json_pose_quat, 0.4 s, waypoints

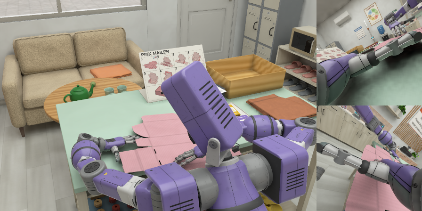R 388 -87 811, 3 11 -99, 30 95 11, 96, tips 122 1 31, 27 142 99, 0 155 100, -18 146 96. L 628 162 780, -7 -48 -87, -16 87 -47, 96, tips 122 -3 24, 26 -138 104, 4 -151 105, -17 -142 100. Base. Camera -485 450 1679, 81 -32 -48, -37 -93 -1
{"right": {"position": [0.388, -0.087, 0.811], "rotation": [0.008, 0.154, 0.987, 0.055], "gripper": 0.096, "thumb": [0.122, 0.001, 0.031], "index": [0.027, 0.142, 0.099], "middle": [0.000, 0.155, 0.100], "ring": [-0.018, 0.146, 0.096]}, "left": {"position": [0.628, 0.162, 0.780], "rotation": [0.056, 0.069, -0.965, 0.246], "gripper": 0.096, "thumb": [0.122, -0.003, 0.024], "index": [0.026, -0.138, 0.104], "middle": [0.004, -0.151, 0.105], "ring": [-0.017, -0.142, 0.100]}, "base": [0.000, 0.000, 0.000]}

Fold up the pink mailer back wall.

{"right": {"position": [0.440, -0.049, 0.816], "rotation": [0.020, 0.298, 0.953, 0.057], "thumb": [0.122, 0.001, 0.032], "index": [0.026, 0.144, 0.096], "middle": [0.004, 0.151, 0.105], "ring": [-0.017, 0.143, 0.099]}, "left": {"position": [0.629, 0.163, 0.780], "rotation": [0.054, 0.071, -0.965, 0.246], "thumb": [0.122, 0.000, 0.031], "index": [0.026, -0.145, 0.095], "middle": [0.004, -0.150, 0.105]}}
